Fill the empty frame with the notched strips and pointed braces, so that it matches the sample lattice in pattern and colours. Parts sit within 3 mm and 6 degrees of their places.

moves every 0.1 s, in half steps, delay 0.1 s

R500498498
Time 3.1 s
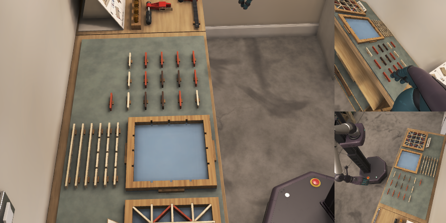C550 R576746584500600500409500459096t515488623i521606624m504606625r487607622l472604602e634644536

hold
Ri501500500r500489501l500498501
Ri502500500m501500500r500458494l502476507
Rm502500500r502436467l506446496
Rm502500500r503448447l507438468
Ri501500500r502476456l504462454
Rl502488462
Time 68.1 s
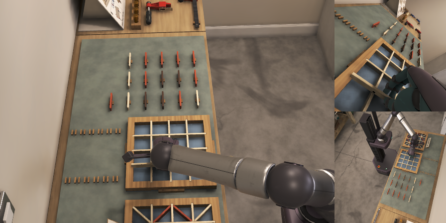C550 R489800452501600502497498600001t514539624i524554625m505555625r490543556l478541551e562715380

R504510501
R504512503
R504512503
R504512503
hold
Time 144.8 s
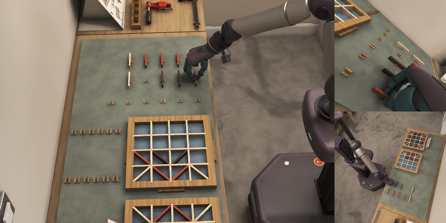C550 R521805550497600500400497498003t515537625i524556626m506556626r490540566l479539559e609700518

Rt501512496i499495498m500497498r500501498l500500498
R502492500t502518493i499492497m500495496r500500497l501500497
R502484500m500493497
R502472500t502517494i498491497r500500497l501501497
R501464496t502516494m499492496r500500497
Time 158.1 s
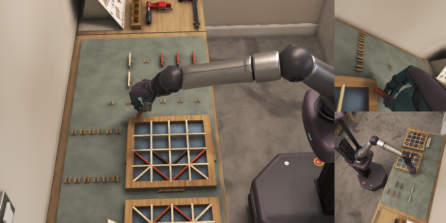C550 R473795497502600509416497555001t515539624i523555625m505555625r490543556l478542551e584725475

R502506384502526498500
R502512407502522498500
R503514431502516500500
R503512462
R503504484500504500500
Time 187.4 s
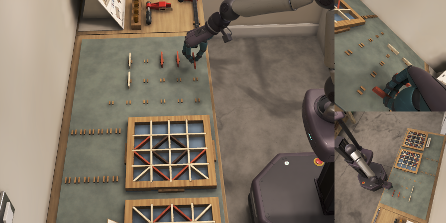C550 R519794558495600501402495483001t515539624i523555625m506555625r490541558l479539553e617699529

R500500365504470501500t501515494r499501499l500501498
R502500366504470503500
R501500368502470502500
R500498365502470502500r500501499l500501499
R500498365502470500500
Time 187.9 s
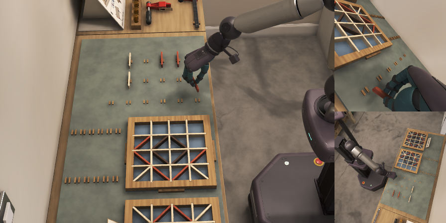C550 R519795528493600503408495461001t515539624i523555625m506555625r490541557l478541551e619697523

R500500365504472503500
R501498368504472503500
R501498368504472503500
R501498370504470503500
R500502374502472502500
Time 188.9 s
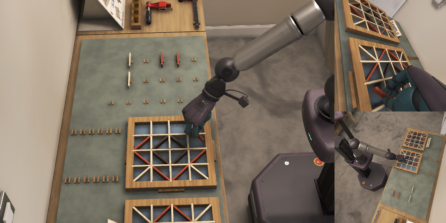C550 R518797476490599505430496429001t515539624i523555625m506555625r490542556l478542551e611699516

hold
hold
R502500502500498502500
R502504502499494504500
R502508502497492506500
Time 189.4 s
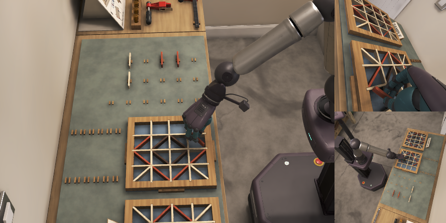C550 R518797475489599505431496427001t515539624i523555625m506555625r490542556l478542551e611699516

R504512503
R504512501
R504508499496500497500
R505504497493500493500
R504500501492500490500
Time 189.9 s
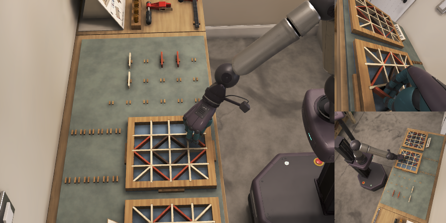C550 R518800474489599502433494426001t515539624i523555625m506555625r490542556l478542551e609700519

R504500503492500490500
R506502503491500492500
R505504505
R502504502496500497500
R498508500
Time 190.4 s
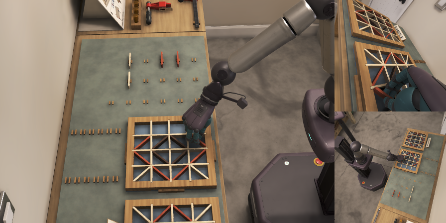C550 R519801475494600497433493426001t515539624i523555625m506555625r490542556l478542551e607701521

R498510502
R500512502
R499512504
R500512502t500515495m500493497r500501500
hold
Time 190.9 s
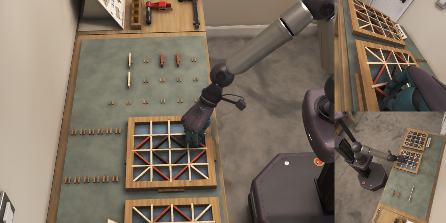C550 R518803475495600496433494426001t515539624i523555625m506555625r490542556l478542551e605702522

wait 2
Rt500508497i500496498m499497498
R502500502t500500499i500499500m499500500
Rt500498500i500502500m500502500
R502498502t500496500i500504500m501504500
R502492500i500504500m501504500
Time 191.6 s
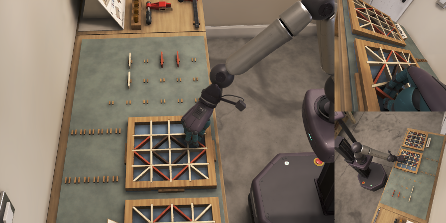C550 R518804475494600496433494426005t515536624i523557625m506556624r490543556l478542551e605702522

R502486500
R502474500m500503500
R501466504i500501500m500502500r500500503l500499501
R491462515500504500500t500499500r500498506l501498505
R478464530500508500500r500499504l500499504
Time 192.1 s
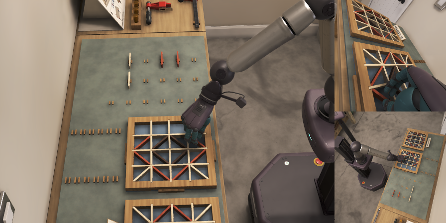C550 R518798476494600496432494427011t515534624i523560625m507560625r490542559l478540552e608701521

R459472553500516500500r500498506l501499506
R445480571500522498500
R433490585500526498500r500498503l501499504
R427494592500528498500r500500502l500500502
R424498597500530500500
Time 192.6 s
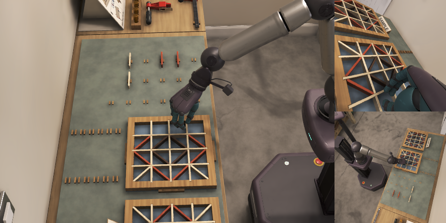C550 R505794491495600497422495438012t515533624i524560625m507560625r490540565l479539559e604702522

R424498599500532500500
R422498597500532500500
R422498597500532500500e451528501
R422498595500530500500
R424498597500530500500
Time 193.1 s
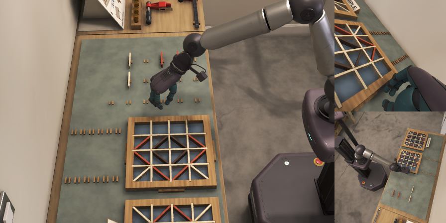C550 R488794512495600498409495459012t515533624i524560625m507560625r490540566l479539559e594708523

R424498597500530500500
R424498597500532500500
R422498595500532500500
R422500595502530500500
R427502592502528500500
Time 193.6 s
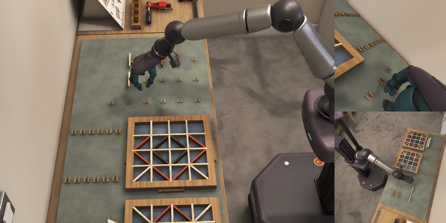C550 R470794534496600499402496481012t515533624i524560625m507560625r490540566l479539559e582718525

R433502585502526500500
R446506569500522500500
R461508552500518500500
R478506528
hold
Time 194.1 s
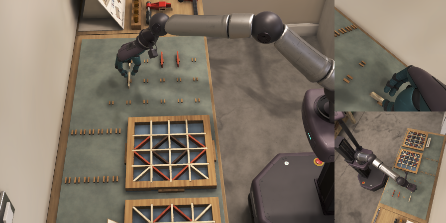C550 R459796548497600500400497497012t515533624i524560625m507560625r490540566l479539559e572730528

R500498502
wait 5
R502498498
hold
hold
R502512500
R502524500
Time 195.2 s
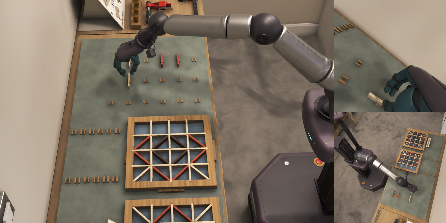C550 R458796548496600500400496497012t515533624i524560625m507560625r490540566l479539559e571730528

R502536500
R502534500
R502530500
R502522500t500504500i500495500m499496500
R502514500
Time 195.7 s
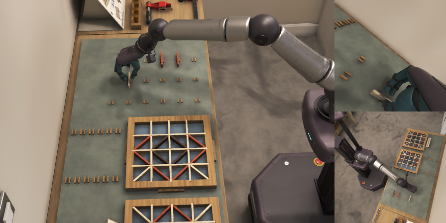C550 R458803548496600500400496497012t515533624i524560625m507560625r490540566l479539559e570732528

R502506500i500495500m500496501
Rt500504501i500495500m500496501
Rt500499500m500496500
Ri500500499m500494500
Rt501508497i499496498m500497498
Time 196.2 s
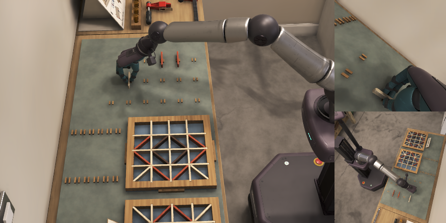C550 R458805548496600500400496497004t514535625i524554626m506554626r490540566l479539559e570732528

R502492500t502516495i499495498m500496497r500500497l500500497
R504484501t502520493i498492497m499495496l501500497
R502470500i498491497r500500497
R503462496t502516494m499492496r500500497l501501498
R506456481502494500500l501500498
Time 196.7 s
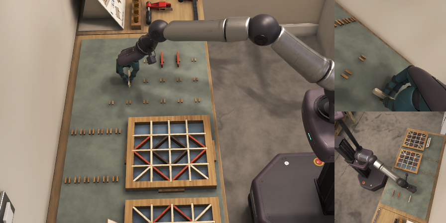C550 R458802548496600500400496497001t514538624i524554626m506555625r490540563l479539556e571731528

R512458462502486500500r500500497l500500498
R519468434504476503500r500500497l500500498
R525480413504468503500
R529490394504460503500r500501497l500501498
R531496384506456503500
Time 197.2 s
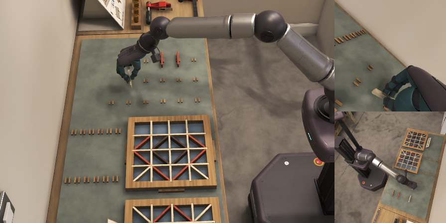C550 R461795536495600501402495482001t514538624i524554626m507555625r490540559l479540553e576725525

R532498380506454503500
R532500378506454503500r499501499l500501499
R532498380506456501500e509486477
R532498380506456501500e505490474
R530502386504458503500i497491496r500501499e502494478
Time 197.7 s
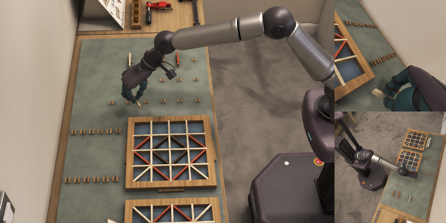C550 R468795510492600504414495450001t514538624i524554626m507555625r490542557l478542552e579720521

R529506394504460503500
R523510415502468502500
R519512436502474500500
R511510463
hold
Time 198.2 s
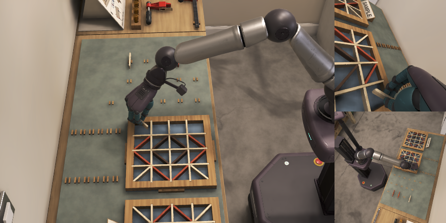C550 R472797489490599504430496429001t514538624i523554625m507555625r490542556l478542551e579720518

hold
hold
R502500502
hold
R502500502
R502500502
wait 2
R502498502
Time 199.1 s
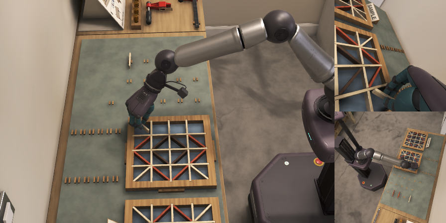C550 R473797489490599504431496428001t514538624i523554625m507555625r490542556l478542551e578720518

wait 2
R502500502498502502500
R504504503496506501500
R504508503494508501500
R506512501
R504510499496502499500
R507506495494500497500
